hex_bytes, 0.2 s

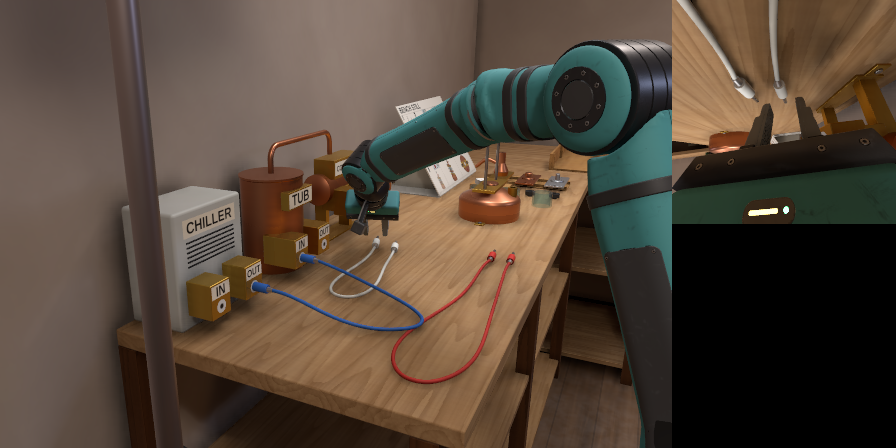R 86 399 1256, 11 77 63, -99 0 17, 32. Camera 443, 0 29 96, 100 1 0

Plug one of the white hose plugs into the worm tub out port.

86C7FF895800800800B4B
